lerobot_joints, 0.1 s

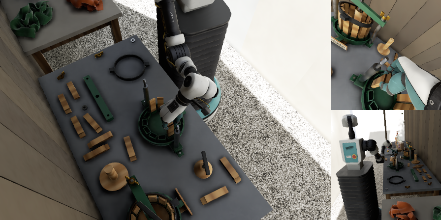R joints 43 4 78 -37 -104 66, 560 -365 156, 2 -4 -100, 16 -99 4, 12, tips 16 28 124, 15 65 126, 6 45 63, -11 43 56, -22 42 51. Torso joints 309. Base. Camera 974 -546 1104, -45 17 -87, 37 93 -1
{"j1.pos": 42.7, "j2.pos": 3.5, "j3.pos": 78.1, "j4.pos": -36.9, "j5.pos": -104.2, "j6.pos": 65.7, "grip.pos": 13, "thumb_x.pos": 15.6, "thumb_y.pos": 27.6, "thumb_z.pos": 123.9, "index_x.pos": 15.2, "index_y.pos": 65.4, "index_z.pos": 125.7, "middle_x.pos": 6.5, "middle_y.pos": 44.7, "middle_z.pos": 62.6, "ring_x.pos": -10.5, "ring_y.pos": 42.6, "ring_z.pos": 56.1, "little_x.pos": -21.9, "little_y.pos": 42.2, "little_z.pos": 51.3, "t1.pos": 309.1, "forward.pos": 0.0, "left.pos": 0.0, "turn_left.pos": 0.0}

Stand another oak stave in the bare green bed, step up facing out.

{"j1.pos": 42.1, "j2.pos": 3.2, "j3.pos": 77.6, "j4.pos": -37.5, "j5.pos": -103.3, "j6.pos": 66.0, "grip.pos": 0, "thumb_x.pos": 16.0, "thumb_y.pos": 40.5, "thumb_z.pos": 120.4, "index_x.pos": 17.1, "index_y.pos": 52.3, "index_z.pos": 121.7, "middle_x.pos": 6.5, "middle_y.pos": 44.8, "middle_z.pos": 62.7, "ring_x.pos": -10.7, "ring_y.pos": 42.8, "ring_z.pos": 55.9, "little_x.pos": -21.3, "little_y.pos": 41.3, "little_z.pos": 52.0, "t1.pos": 309.1, "forward.pos": -0.2, "left.pos": 0.0, "turn_left.pos": 0.0}
